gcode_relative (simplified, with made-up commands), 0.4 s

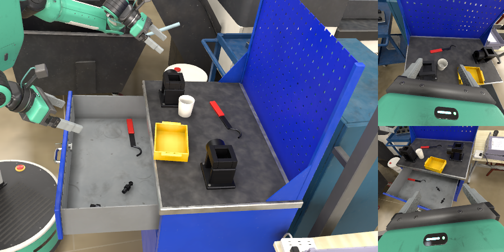R 598 -116 1149, 36 70 -62, 90 -44 2, 110. L 549 427 1132, 74 35 -57, 43 -90 1, 94. Camera 1199 -717 1809, -31 72 -62, 87 48 13

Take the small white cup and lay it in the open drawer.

T1 G91 G1 X-0.3 Y0.1 Z-0.1
T2 G91 G1 X21.6 Y-9.1 Z-24.1 A-1.6 B1.9 C15.5 S87.0
